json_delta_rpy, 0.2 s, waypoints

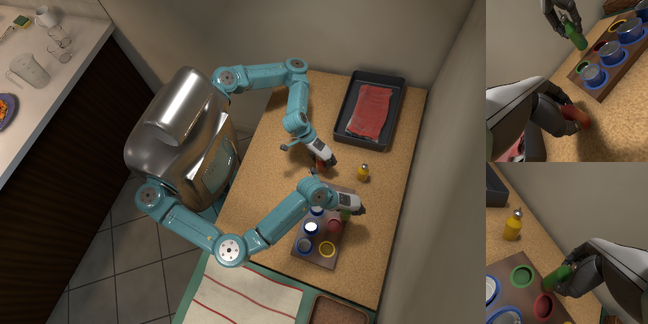R 640 11 925, 2 0 -100, 95 32 2, 32, tips 15 22 125, 21 69 126, 4 68 125. L 497 170 864, 2 0 -100, -99 14 -2, 32, tips 15 -20 124, 21 -67 125, 4 -68 125. Base. Camera 667 -333 1984, -36 31 -88, 88 43 -21

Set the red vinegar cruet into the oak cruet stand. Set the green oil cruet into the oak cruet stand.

{"right": {"position": {"x": -14.5, "y": 25.2, "z": -0.9}, "rotation": {"roll": 0.5, "pitch": -0.2, "yaw": 2.0}, "grip": 0.17, "thumb": {"thumb_x": 1.0, "thumb_y": 13.6, "thumb_z": -2.5}, "index": {"index_x": -0.6, "index_y": -8.4, "index_z": -2.0}, "middle": {"middle_x": 0.5, "middle_y": -3.8, "middle_z": -0.8}}, "left": {"position": {"x": -0.1, "y": 0.1, "z": 0.4}, "grip": 0.18, "thumb": {"thumb_x": 0.2, "thumb_y": -9.7, "thumb_z": -1.8}, "index": {"index_x": -0.7, "index_y": 4.6, "index_z": -0.5}, "middle": {"middle_x": -0.1, "middle_y": 3.9, "middle_z": -1.0}}}
